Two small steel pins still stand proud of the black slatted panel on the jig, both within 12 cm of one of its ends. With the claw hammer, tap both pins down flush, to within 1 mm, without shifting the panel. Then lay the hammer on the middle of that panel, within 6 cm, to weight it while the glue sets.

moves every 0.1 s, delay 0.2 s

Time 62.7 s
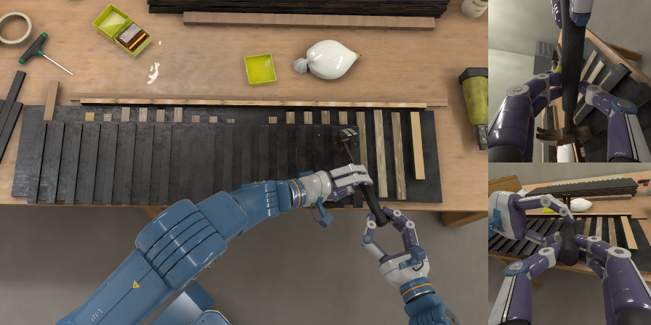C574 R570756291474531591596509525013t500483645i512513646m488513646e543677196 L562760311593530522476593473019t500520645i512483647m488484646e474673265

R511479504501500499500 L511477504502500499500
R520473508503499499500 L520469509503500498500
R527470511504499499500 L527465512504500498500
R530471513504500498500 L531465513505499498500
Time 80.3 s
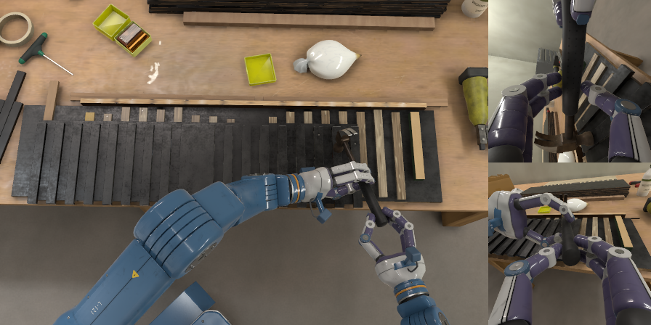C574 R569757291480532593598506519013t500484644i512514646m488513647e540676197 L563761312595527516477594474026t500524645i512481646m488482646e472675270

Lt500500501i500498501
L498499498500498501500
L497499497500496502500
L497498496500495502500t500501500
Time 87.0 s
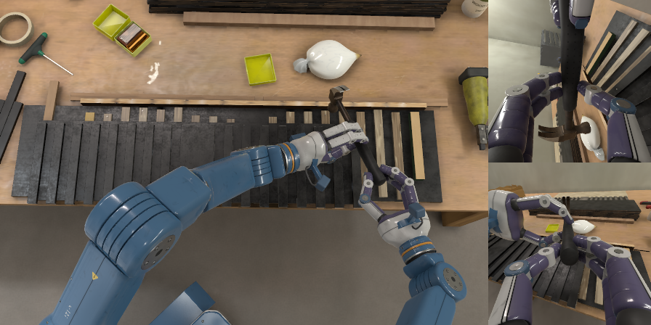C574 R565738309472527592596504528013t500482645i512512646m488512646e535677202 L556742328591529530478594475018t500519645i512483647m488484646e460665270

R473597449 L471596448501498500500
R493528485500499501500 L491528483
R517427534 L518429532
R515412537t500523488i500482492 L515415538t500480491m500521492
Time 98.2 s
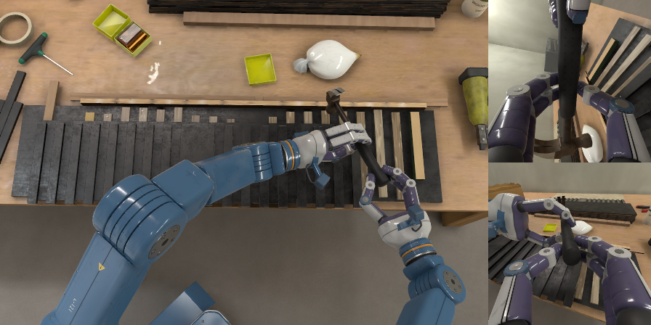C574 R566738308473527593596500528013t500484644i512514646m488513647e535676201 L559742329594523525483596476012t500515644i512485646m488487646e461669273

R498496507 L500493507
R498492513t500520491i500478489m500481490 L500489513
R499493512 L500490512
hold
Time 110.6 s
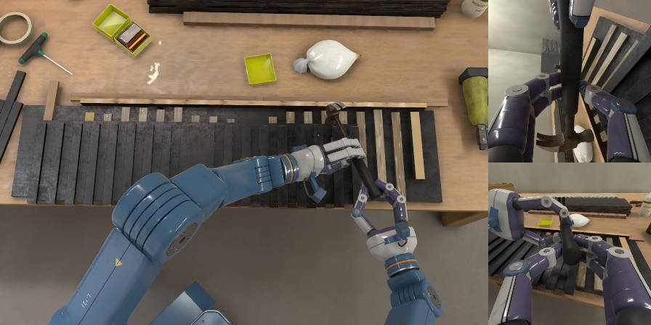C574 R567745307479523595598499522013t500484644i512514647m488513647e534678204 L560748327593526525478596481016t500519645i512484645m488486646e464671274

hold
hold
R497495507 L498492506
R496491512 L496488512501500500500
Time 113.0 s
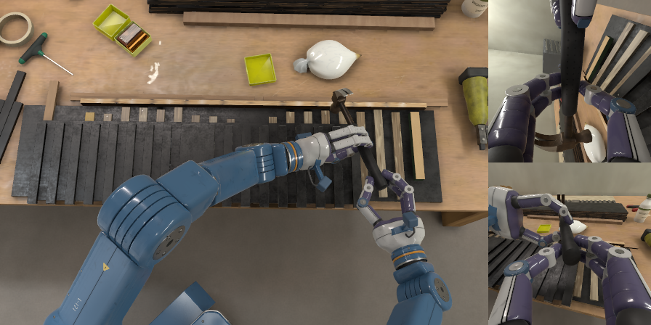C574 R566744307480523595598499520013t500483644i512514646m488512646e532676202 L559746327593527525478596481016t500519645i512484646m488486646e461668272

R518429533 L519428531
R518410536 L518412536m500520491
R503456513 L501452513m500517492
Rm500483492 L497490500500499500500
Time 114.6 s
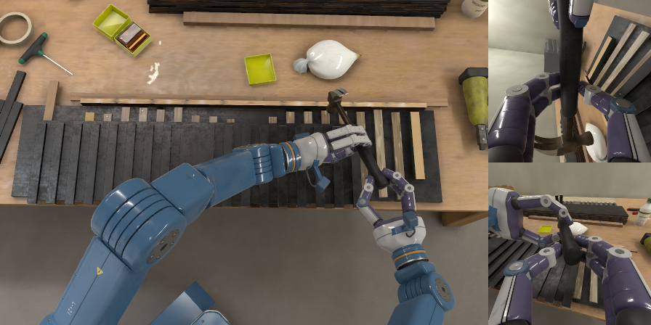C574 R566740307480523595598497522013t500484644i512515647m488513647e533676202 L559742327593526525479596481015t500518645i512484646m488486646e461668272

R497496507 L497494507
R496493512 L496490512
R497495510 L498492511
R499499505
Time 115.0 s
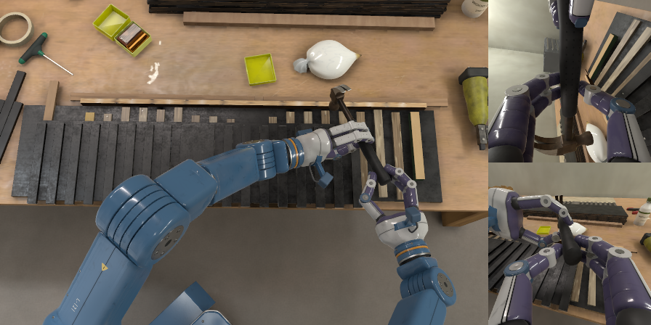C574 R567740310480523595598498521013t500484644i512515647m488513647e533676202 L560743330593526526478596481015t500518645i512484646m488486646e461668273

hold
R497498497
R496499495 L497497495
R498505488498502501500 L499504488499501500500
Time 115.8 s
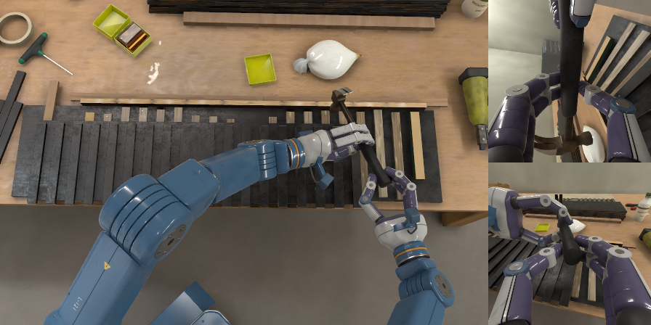C574 R568743307482527595598499519013t500484644i512515647m488513647e532676202 L561746328593528523477595478015t500518645i512484646m488486646e462669273

R500521465495504501500 L503522465495504501500
R500518476496503501500 L501519476497503501500
R499516487 L500514487
R498512495499501500500 L498510495500501500500
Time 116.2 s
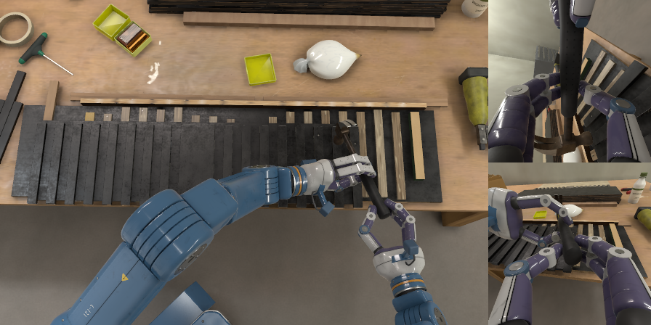C574 R569752293487533594599502514013t500484644i512515647m488513647e533672198 L563756313594531516474593472015t500518645i512484646m488486646e469671268

R497510498t500520491i500478489 L498508498
L498503498
R498501498
hold
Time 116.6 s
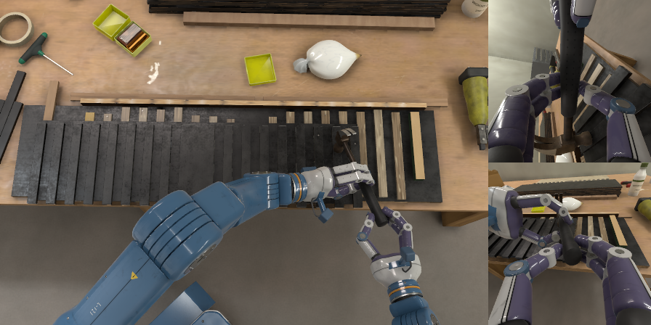C574 R569756291487534593599503513013t500484644i512514647m488513647e535673198 L563761312594531515474592472015t500518645i512484646m488486646e472674269

hold
L498499498t500482492i500513495m500514494
Lt500494498i500504499m500505498
Lt500501500i500499500m500499500
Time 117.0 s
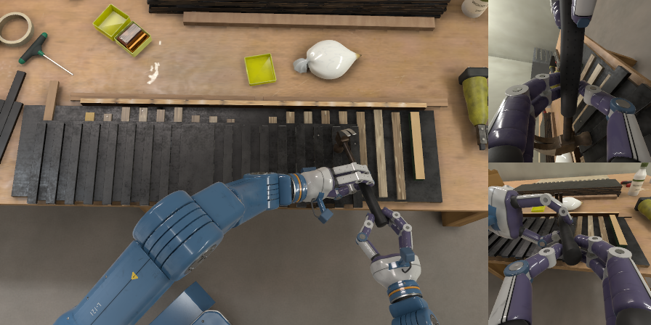C574 R569757291487534593599503513013t500484644i512514646m488513647e535673198 L563761312594531515474592472015t500518645i512484646m488486646e472674269

Lt500503500i500497500m500497500
Lt500504500i500495500m500495500
hold
hold
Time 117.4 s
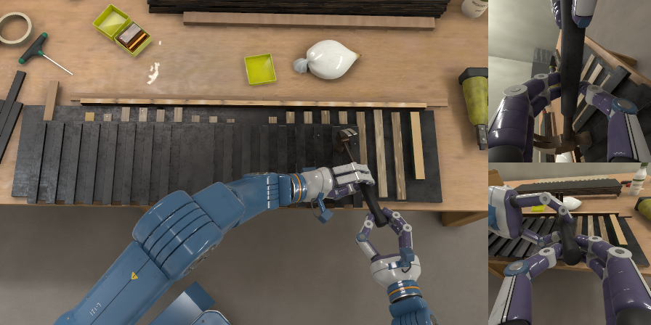C574 R569757291487534593599503513013t500484644i512514646m488513647e536673198 L563761312594531515474592473021t500521645i512482646m488483646e472674269

Li500498500m500496500
Lt500501500
Li500498500
L498499499500500501500
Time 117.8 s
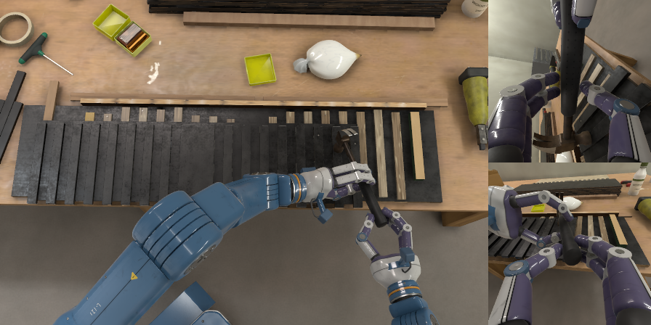C574 R569757291487534593599503513013t500484644i512514646m488513647e536673198 L563761312594531515474593473027t500523645i512478646m488479646e472674269

L498498499500499503500t500501500m500499500
L497497498500497505500
Ri500477489m500482492 L497496497500497506500
L497496497500497505500
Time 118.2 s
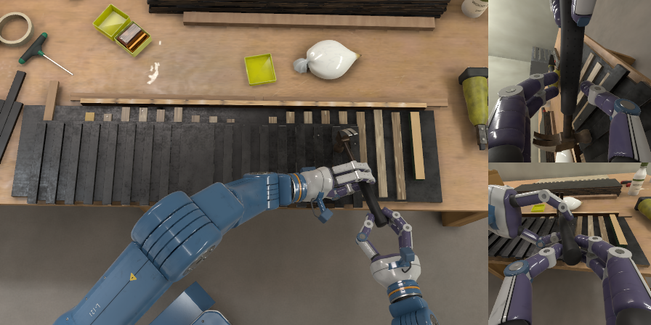C574 R569757291487534593599503513013t500484644i512514646m488513647e536673198 L563761312593533515472592472030t500524645i512477646m488477646e472674268

L498497498500498503500
hold
hold
hold
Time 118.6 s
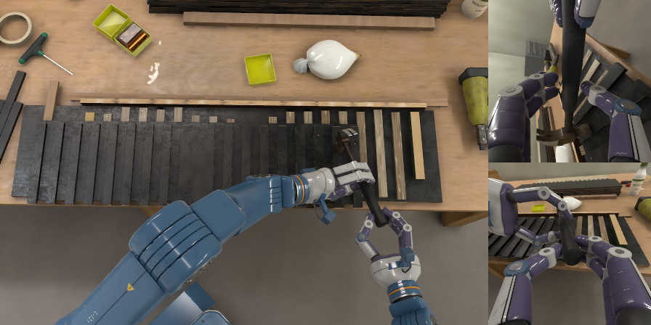C574 R569757291487534593599503513013t500484644i512514646m488513647e536673198 L562760312590539519467590471030t500524645i512477646m488477646e472670264

L499500498499501503500t500496500i500504500m500505500
L499500498499501504500
L499499498499501503500
Lt500496500i500504500m500505500
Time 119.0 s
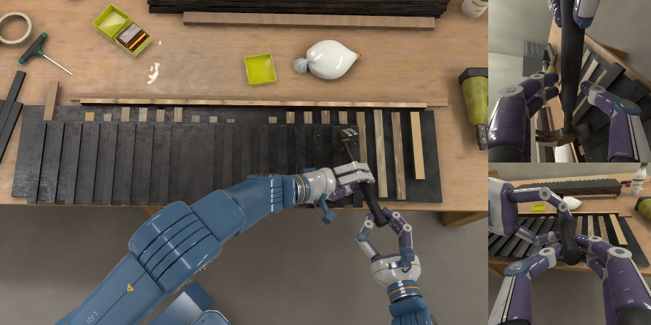C574 R569757291487534593599503513013t500484644i512514646m488513647e536673198 L562760312589541519465589471029t500524645i512477646m488477646e472670264

Lm500505500
Lt500501500i500504500m500501500
Rt500520492i500476488 Lt500496498i500503499m500504498
L499499498t500485495i500509497m500511496
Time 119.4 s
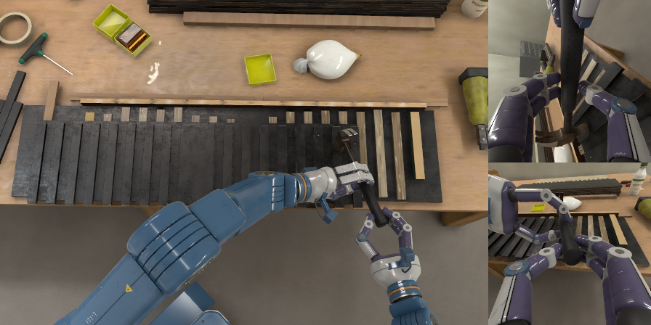C574 R569757291487534593599503513013t500484644i512514646m488513647e536673198 L562760312588543518463588470021t500520645i512481646m488482647e472670264

Lt500476490i500516494m500518493
Lt500476489i500517493m500519492
R498498499 L499498498t500476489i500518493m500520492
R498494500 L499493499
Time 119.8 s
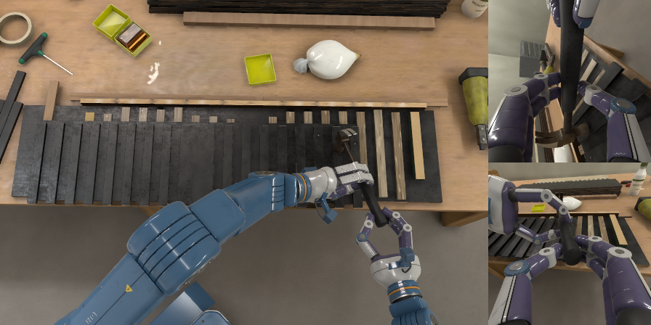C574 R569757291487534593599503513013t500484644i512514646m488513647e536673198 L562761312588543517463588470018t500518645i512482646m488483646e472670264

R497489502501500500500 L497487501501499500500
R494482508503499499500 L494479507504499499500i500518493
R490476516506498498500 L489471515506498497500
R488474523508497497500 L486466521508497496500
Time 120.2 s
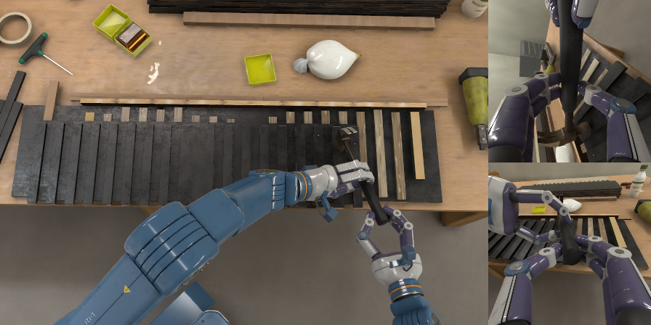C574 R569754292487533593599503513013t500484644i512514646m488513647e535672198 L562758313588544518462588471018t500518645i512483646m488484646e471668263

R487475526508497497500 L484467524509496497500
R488480522507498498500 L487472521508497497500
R491485515506499499500 L490480514506498498500
R494492508 L494487507
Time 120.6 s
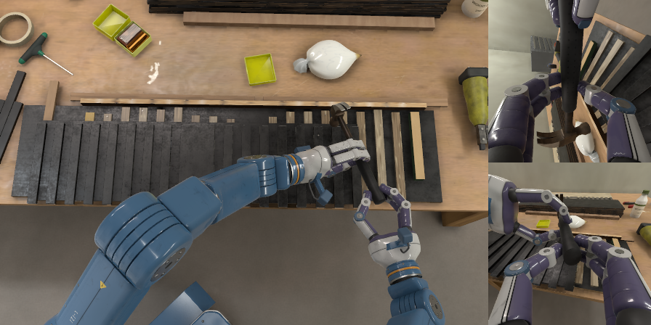C574 R565744302484525596598497518013t500484644i512514646m488513647e530672201 L557746322589538526467592479018t500519645i512483646m488484646e463663266

R497497502502500500500
hold
hold
R488565477500500500500 L489563475
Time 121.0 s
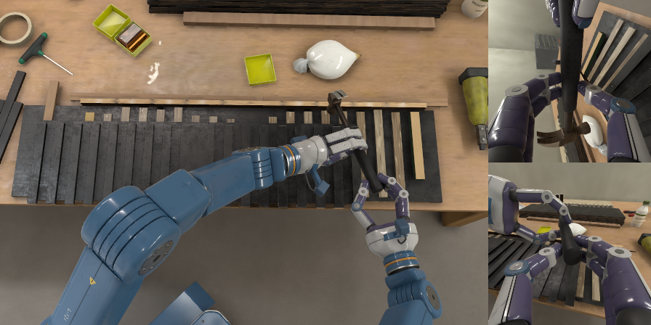C574 R564741305483521596598495519013t500484644i512514646m488513647e529674202 L556742326589536529469593482018t500519645i512483646m488484646e459662267

R481609461 L482607460
R495534489 L494536487
R510428526 L511427524
R507405527 L507407527
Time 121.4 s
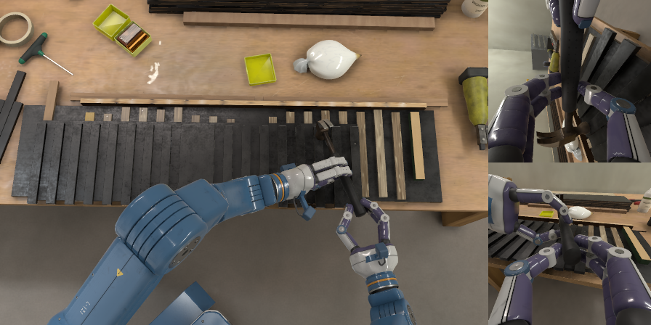C574 R560768296483521596598496519013t500484644i512514646m488513647e534683206 L552767317589535529469593482018t500517645i512483646m488482647e468672271

R496454508 L495451507501499499500
hold
hold
R493570481500500503500 L494568480500500503500
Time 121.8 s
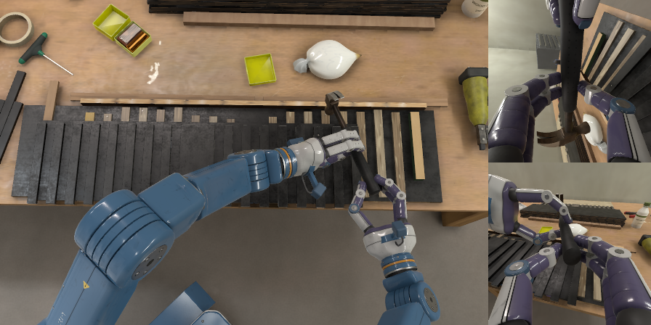C574 R562740304482521596598494519013t500484644i512514646m488513647e529674202 L554741325589534529470594482018t500519645i512483646m488484646e459662267

R483611464500500505500 L482607463500499504500
R495539489500500505500 L493539486
R515425529 L515425526
R510410529 L511411528500500500500
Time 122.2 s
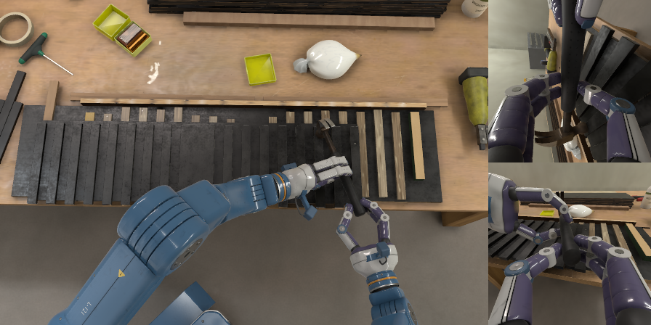C574 R560764298481521596598498519013t500484644i512514646m488513647e536685206 L552765318588538530466592482017t500518645i512483646m488484646e468672270

R498455510 L497452510
hold
hold
R488568476501500501500 L489566474
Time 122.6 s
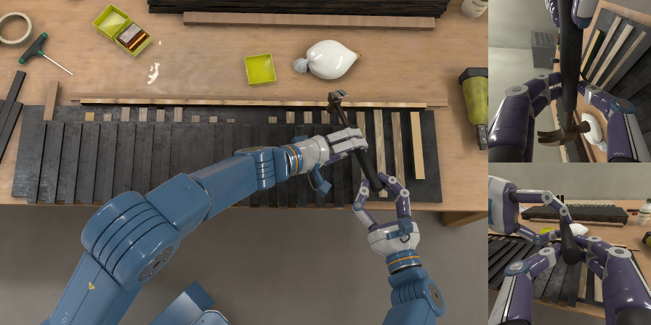C574 R564741306480520596598499520013t500483644i512514646m488512647e532676203 L556742326587539530465592482017t500518645i512483646m488484647e460662266

R475608456501500501500i500476487m500484493 L475605454501499501500
R488534483 L486535481
R512422527 L512422525
R510408529 L510409528
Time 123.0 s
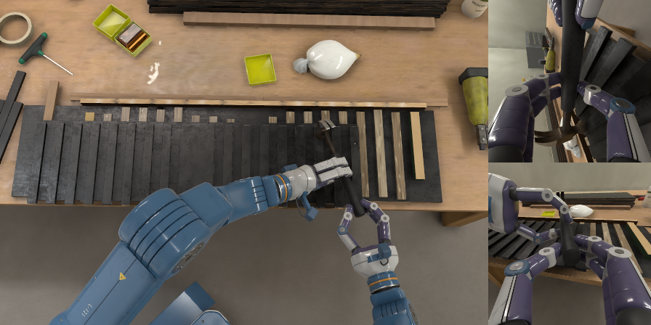C574 R560769296480520596598501520013t500483645i512513646m488513647e537686206 L552768317587540531464592482017t500517644i512483646m488481647e469671269

R499455511 L497452510
R498491501 L497491500
hold
hold
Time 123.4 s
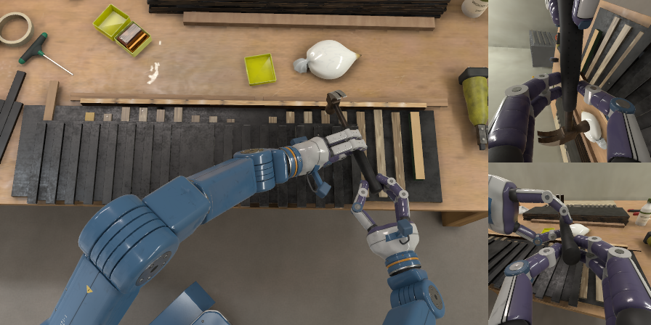C574 R564741305480519596598500521013t500483644i512514646m488512647e532676202 L555742325586540531464592482017t500518645i512483646m488484647e460661265

R506498495 L506496494
R515497491501501500500 L516495490501501499500
R531500487501503501500 L532497487501502500500
R540502487 L541499486500503501500
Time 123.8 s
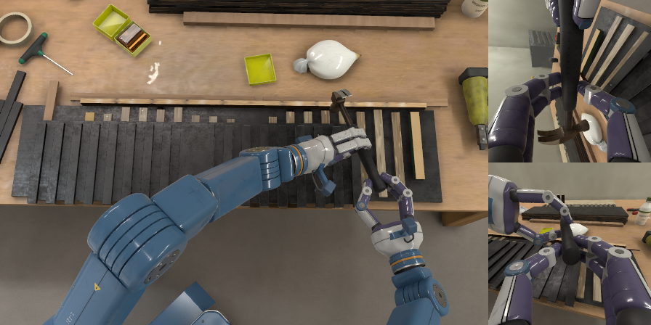C574 R567741305480519596598500521013t500483644i512514646m488512647e533676202 L558742326586540531464591481017t500518645i512483646m488484647e461661264

R536501488500503501500 L537499487
R525499490 L525497488501502499500
R510497493 L511495491501501499500
hold
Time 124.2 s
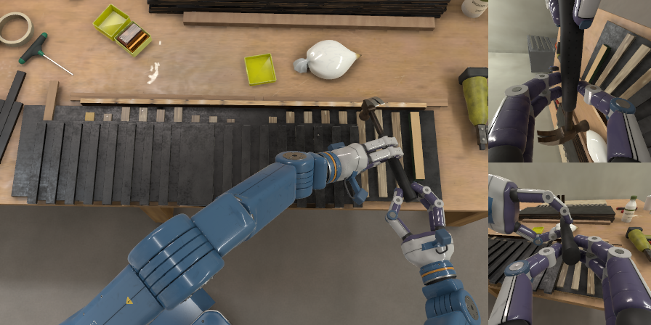C574 R582743301482519597598501518013t500483644i512513646m488512647e543678197 L574743321587542528462591482017t500518645i512483646m488484647e472666259

R498499499
hold
R497499499500501501500 L497497497
R494497496 L494495494
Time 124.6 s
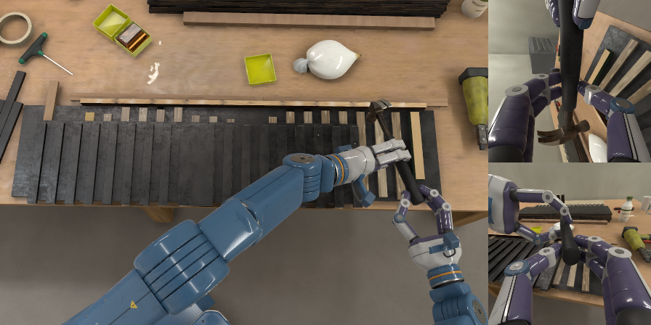C574 R584742300483519597598501517013t500483644i512513646m488512647e546679195 L576743320587541528462591483017t500518645i512483646m488484647e474668257

R490504491500501501500 L490502489500500500500
R487549479 L488547477
R486600468 L487599466
R492575478 L492575477
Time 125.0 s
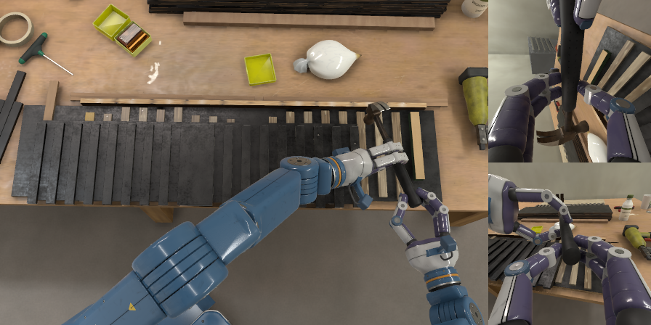C574 R583743298483519597599502517013t500483644i512513646m488512647e545678195 L575743319587541528462591483017t500518645i512483646m488484647e474667256

R503475509 L503473507
R505399527 L505404524t500478490m500522491
R498414519 L500413519
R496465506 L495463504
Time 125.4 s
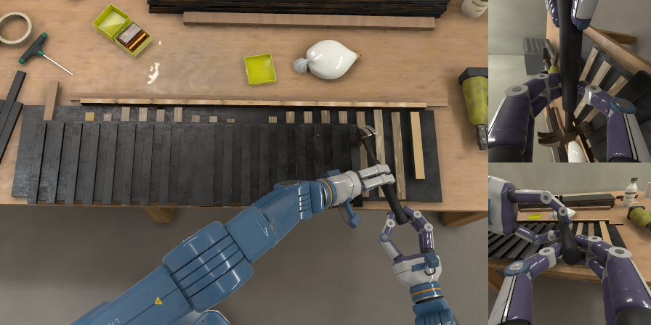C574 R583756295483518597599503517013t500483644i512514646m488512647e550687197 L575757315587542527461591483017t500518645i512483646m488484646e480674257

hold
Lt500476488m500518492
R497514496 L498512495
R489562480501501500500 L491559479501501499500
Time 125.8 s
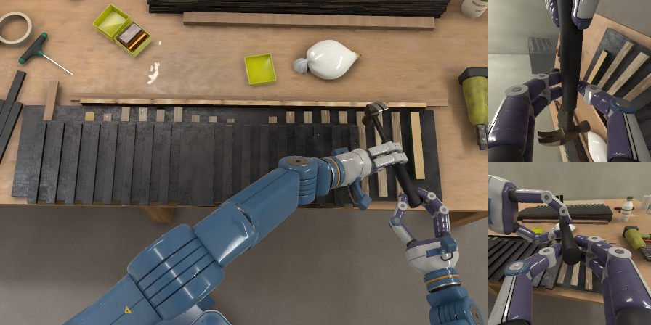C574 R583741298483519597599502517013t500483644i512514646m488512647e544677194 L575742319586542527461591483017t500518645i512483646m488484647e473666256

R487609468501502500500 L488606467501502499500
R496555485 L496555484
R505452515 L506449513
R502394525 L503399524t500480491i500519492m500524491
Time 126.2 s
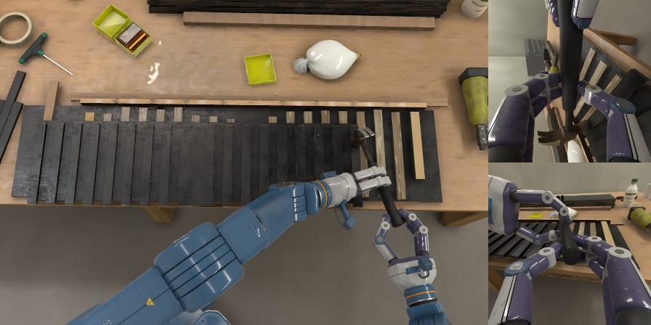C574 R579763292484518597599501516013t500483644i512514646m488512647e551688197 L572763312587541527462591484017t500518645i512483646m488484647e481676259

R493430512 L494425512t500477489m500519492
R497476503
R504502501500501501500
R504504502
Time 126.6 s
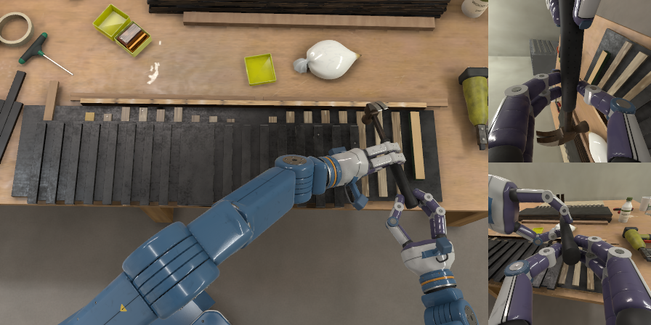C574 R580740297484518597599501516013t500483644i512514646m488512647e544676195 L572740318587541526462591484017t500518645i512483646m488484647e473666257

L498497498
hold
R494522490 L493519488
R494577478500500500500 L493575476
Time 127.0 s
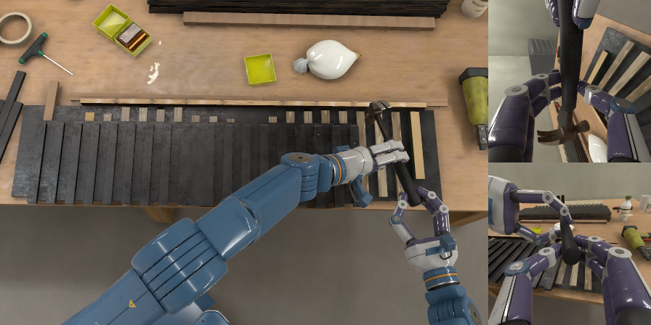C574 R582741299485519597599502515013t500483644i512514646m488512647e544676195 L575742319587542526462591483017t500518645i512483646m488484647e473666257

R493611471 L492610469500499500500
R499538492 L499536490
R505434519 L505435516
R504392527 L504398525t500481491i500520492m500525490
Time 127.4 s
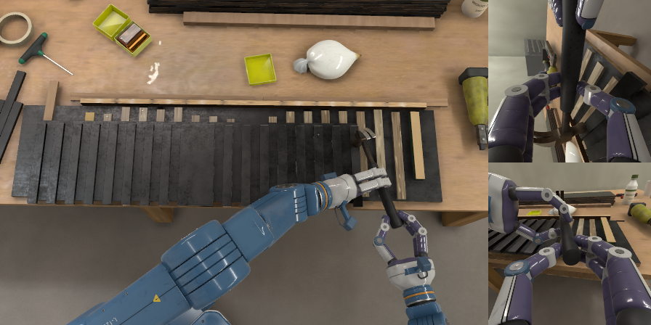C574 R580766292484519597599502516013t500483644i512514646m488512647e551689197 L572766312587541527462591484017t500517644i512483646m488483647e482677259

R498435515500500499500 L498431514t500477490i500519492m500519492
R500482504
hold
L502501499
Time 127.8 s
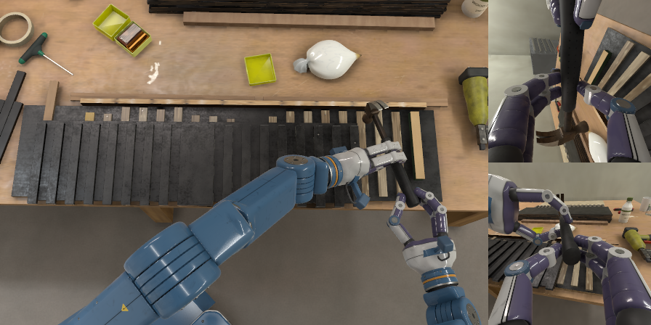C574 R581741298484519597599500516013t500483644i512514646m488512647e545677195 L573741319587541527463591483017t500518644i512483646m488483647e474667257

R493529489500501500500 L493527487
R484583470499501500500 L485581469500501499500
R487596468 L486597466499500500500
R501515497499501501500 L500515495499500500500
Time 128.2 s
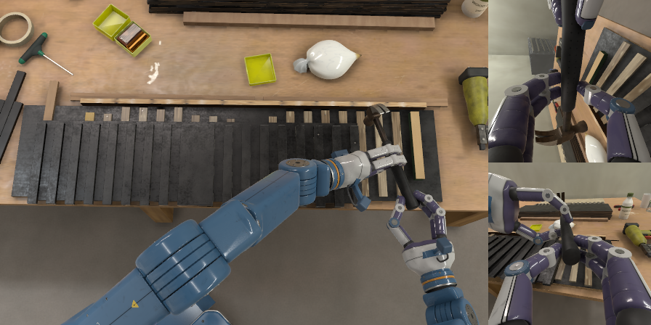C574 R581750296484519597599501516013t500483644i512514646m488512647e546679195 L574750317587541527462591483017t500518645i512483646m488483647e475668257

R509420524 L508424521t500478490m500522490
R503401526 L504405525
R495449510 L495445509
R500488502 L499487500
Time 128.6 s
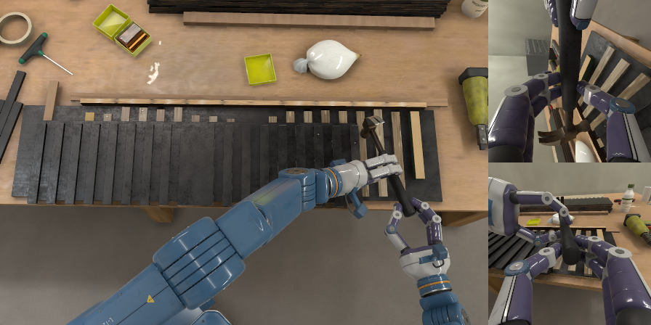C574 R583748297484520597599502516013t500483644i512514646m488512647e548682196 L576749318587541526462591482017t500517645i512482646m488483647e478671258

Rt500521490m500485493
R501503501 L501501499
R489503495498500501500 L489502493499500500500
R478508488495501501500 L478508486496500500500
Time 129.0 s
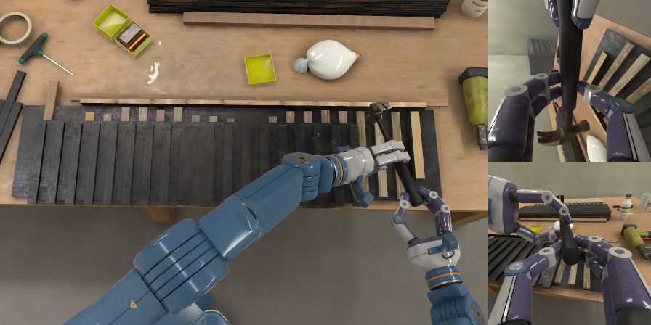C574 R584742299484521597599502516013t500483644i512514646m488512647e544677195 L576744319587542526462590481017t500517645i512483646m488483647e474667258

R472517483492501503500 L472519482493500502500
R469523482490501504500 L469528481491501503500
R473524485491501503500 L473528484492501502500
R481520490494500502500 L482521489495500501500
